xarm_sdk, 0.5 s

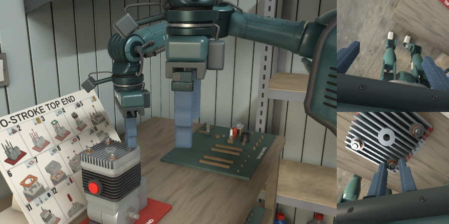R 517 -82 221, -1 -1 -100, 43 -90 0, 21. L 357 179 359, 0 0 -100, 0 -100 0, 110. Base. Camera 307 642 516, 16 -94 -29, -99 -17 0
right.set_servo_cartesian([517.3, -82.0, 220.9, 179.9, 0.7, 25.5])
right.set_gripper_position(163)
left.set_servo_cartesian([356.9, 178.6, 359.0, 180.0, 0.0, 0.1])
left.set_gripper_position(850)
base.move(0.0, 0.0, 0.0)

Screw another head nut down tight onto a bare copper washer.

right.set_servo_cartesian([517.6, -82.3, 220.7, 180.0, 0.4, 94.4])
left.set_servo_cartesian([356.8, 178.5, 358.9, 180.0, 0.0, 0.1])
base.move(-0.1, -0.1, 0.0)
